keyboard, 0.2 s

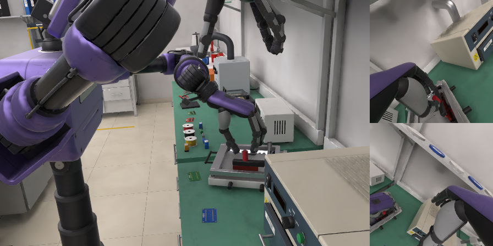R 141 121 961, 0 100 0, 100 0 5, 168, tips 26 -19 216, 37 182 218, 7 183 219, -22 184 213, -49 181 180. L 195 531 1196, 17 98 -5, -95 17 27, 40, tips 26 -49 218, 37 -115 220, 7 -115 220, -22 -116 213, -48 -120 191. Camera 1538, -2 33 94, 100 7 0

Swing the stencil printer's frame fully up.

R> a1 r23 L> r24
